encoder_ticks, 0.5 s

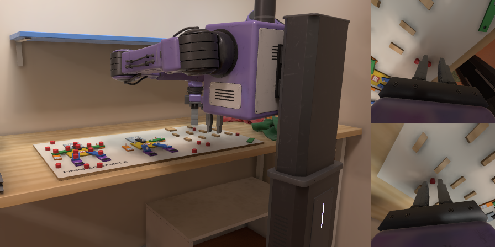R joints 125 23 33 103 -44 -56 21, 491 -163 49, 0 0 -100, -70 71 0, 24. L joints 83 10 84 118 47 106 5, 279 -56 65, 0 1 -100, -94 -34 -1, 28. Torso joints 719. Base. Camera -518 834 321, 72 -67 -19, -68 -73 1
3471,2315,2420,3225,1542,1415,2290,24,2994,2163,3002,3394,2583,3250,2107,28,719,0,0,2048

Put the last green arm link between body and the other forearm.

3471,2314,2421,3225,1542,1415,2290,24,2950,1856,3003,3157,2564,3267,2225,28,719,0,0,2048
